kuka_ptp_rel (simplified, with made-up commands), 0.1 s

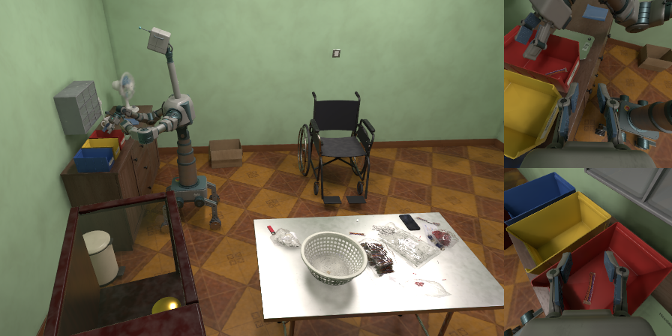R joints 55 16 -37 100 -132 71 0, 611 23 158, 52 63 -57, 77 -63 0, 55. L joints 108 68 -104 129 -64 34 -29, 425 111 188, 20 -79 -57, -97 -25 1, 33. Torso joints 287. Base. Camera -279 2687 1343, -10 -85 -52, -99 11 0

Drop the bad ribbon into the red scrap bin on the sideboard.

R: PTP_REL {A1 0.47, A2 -0.07, A3 0.09, A4 0.05, A5 0.18, A6 0.43, A7 0.23}
